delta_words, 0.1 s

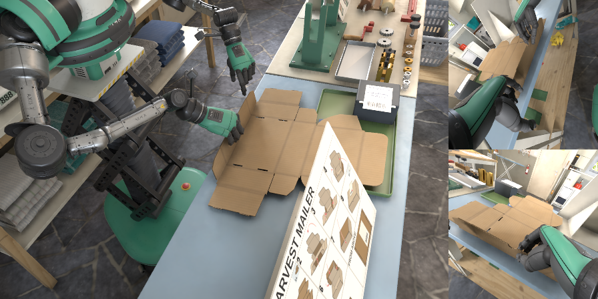R -39 728 758, 20 93 30, 96 -12 -27, 0, tips 17 38 123, 23 51 125, 5 50 124, -12 49 121, -28 50 109. L -16 731 986, 0 100 -1, -40 1 92, 48, tips 15 -3 124, 15 -90 126, 6 -44 74, -10 -40 66, -22 -39 60. Base. Camera 784, -6 73 69, 100 9 0

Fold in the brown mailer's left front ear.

R right 5 down 4 near 4 tipaway 1 tipleft 2t502529485i496483491m500493496r501495498l500500500 L right 1 down 1 tipaway 0t500500500i500500500m500500500l500500500 B500500500
